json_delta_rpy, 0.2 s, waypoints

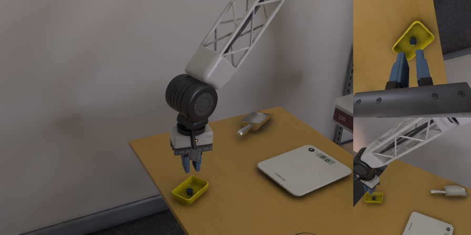R 927 159 106, 0 0 -100, 98 -21 0, 15. Camera 1320 921 704, -37 -80 -47, -90 43 -1

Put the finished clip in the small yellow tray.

{"arm": {"position": {"x": -0.6, "y": -0.1, "z": 3.7}, "rotation": {"roll": 0.0, "pitch": 0.1, "yaw": 0.0}}}
